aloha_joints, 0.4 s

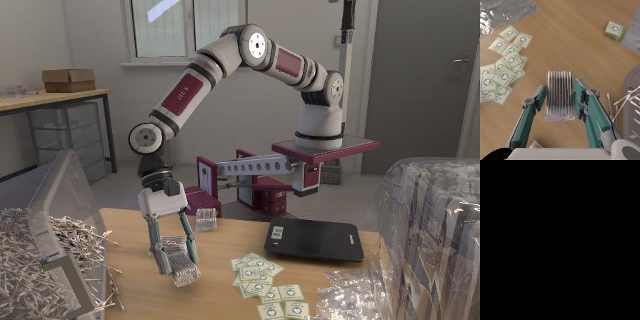R joints 79 66 1 65 -136 -50 -108, 615 -652 60, 56 -1 -83, 0 -100 1, 47. Torso joints 256. Camera 1143 -849 429, -80 52 -29, 54 84 -1
[1.380, 1.144, 0.023, 1.135, -2.379, -0.879, -1.879, 0.39, 0.256]

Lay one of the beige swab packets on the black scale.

[1.416, 0.900, 0.176, 1.670, -2.185, -0.495, -1.969, 0.31, 0.256]
